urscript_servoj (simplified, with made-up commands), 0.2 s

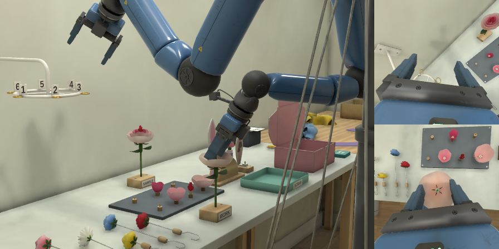R joints -49 -21 118 -20 -73 -138, 337 -31 962, 49 8 -87, 15 -99 0, 63. L joints -9 24 114 2 -95 128, 648 118 1246, 68 -14 -72, -67 -52 -53, 94. Torso joints 845. Base. Camera -385 1310 1296, 51 -84 -16, -86 -52 0
right: servoj([-0.8508, -0.3710, 2.0526, -0.3407, -1.2800, -2.4146])
right: rq_move(85)
left: servoj([-0.1593, 0.4272, 1.9885, 0.0267, -1.6531, 2.2366])
left: rq_move(0)
set_torso([0.845])
set_base([0.000, 0.000, 0.0000])

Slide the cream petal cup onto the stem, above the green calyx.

right: servoj([-0.8529, -0.3700, 2.0464, -0.3422, -1.2762, -2.4115])
right: rq_move(81)
set_base([0.000, 0.000, 0.0002])
